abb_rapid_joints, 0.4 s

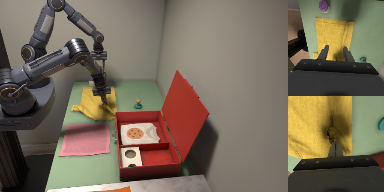R joints -19 71 20 86 -66 47 -5, 480 74 60, 18 -2 -98, 98 -7 18, 3. L joints -24 31 -44 103 2 48 74, 445 297 211, 0 0 -100, 100 0 0, 49. Torso joints 577. Base. Camera 493 -1103 815, 18 84 -51, 98 -16 7
T_ROB_R: MoveAbsJ [-18.8,70.7,19.5,86.3,-66.3,46.6,-5.3], vmax, fine, tool0;
T_ROB_R: g_MoveTo 2.9;
T_ROB_L: MoveAbsJ [-24.4,31.1,-44.0,103.4,2.1,47.7,74.5], vmax, fine, tool0;
T_ROB_L: g_MoveTo 48.6;
Set_torso [576.5];
Set_base [0.0,0.0,0.0];

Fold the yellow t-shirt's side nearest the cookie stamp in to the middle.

T_ROB_R: MoveAbsJ [-30.9,69.5,7.5,99.5,-86.2,38.3,29.9], vmax, fine, tool0;
T_ROB_R: g_MoveTo 0.0;
T_ROB_L: MoveAbsJ [-24.3,31.2,-44.0,103.4,2.2,47.6,74.5], vmax, fine, tool0;
